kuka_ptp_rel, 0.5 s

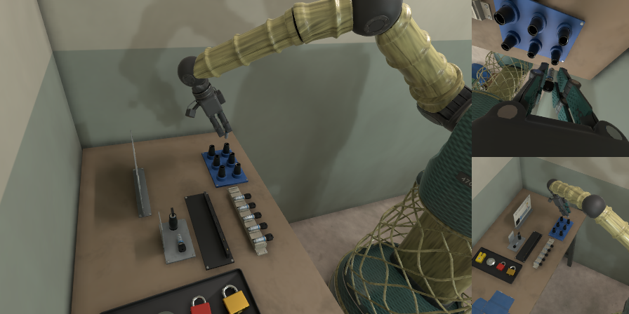R joints 126 2 -37 78 17 -81 147, 727 -530 136, -45 5 -89, -10 -100 -1, 19. Torso joints 543. Base. Camera 1097 239 676, -39 -69 -61, -90 43 9

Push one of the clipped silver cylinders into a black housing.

PTP_REL {A1 -1.41, A2 0.49, A3 0.07, A4 -1.04, A5 -0.31, A6 -0.66, A7 0.28}
GRIP(0.0)
